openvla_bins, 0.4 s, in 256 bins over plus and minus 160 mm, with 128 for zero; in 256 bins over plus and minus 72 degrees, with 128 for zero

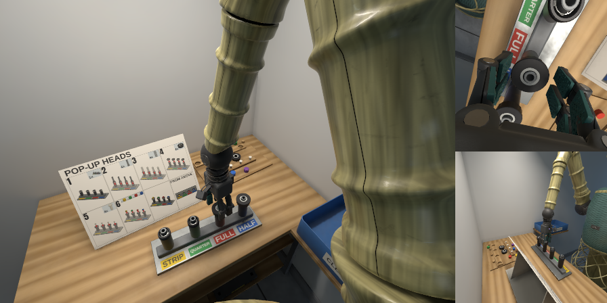R -29 184 678, 0 78 63, -57 -52 64, 62. Base. Camera 713, 0 -78 -63

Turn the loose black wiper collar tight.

128 128 129 128 61 74 141 128 128 128
